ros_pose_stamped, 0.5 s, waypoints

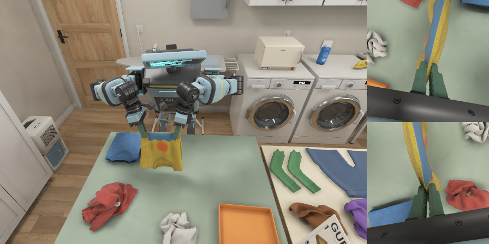R 612 -79 252, 18 26 -95, 98 -1 18, 6. L 613 60 254, 18 -25 -95, -98 0 -19, 7. Base. Camera 1289 140 869, -78 -5 -62, -6 100 -1
right_pose: {position: {x: 0.6122, y: -0.0794, z: 0.2525}, orientation: {x: -0.692, y: -0.704, z: -0.156, w: 0.027}}
right_gripper: {position: 0.0061}
left_pose: {position: {x: 0.6130, y: 0.0595, z: 0.2544}, orientation: {x: 0.688, y: -0.708, z: 0.154, w: 0.024}}
left_gripper: {position: 0.0067}
base: {forward: 0.0000, left: 0.0000, turn_left: 0.000}

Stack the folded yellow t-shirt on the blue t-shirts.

right_pose: {position: {x: 0.6119, y: -0.0803, z: 0.2526}, orientation: {x: -0.694, y: -0.702, z: -0.158, w: 0.027}}
right_gripper: {position: 0.0000}
left_pose: {position: {x: 0.6128, y: 0.0586, z: 0.2548}, orientation: {x: 0.689, y: -0.708, z: 0.154, w: 0.023}}
left_gripper: {position: 0.0059}
base: {forward: -0.0077, left: -0.0847, turn_left: 0.001}
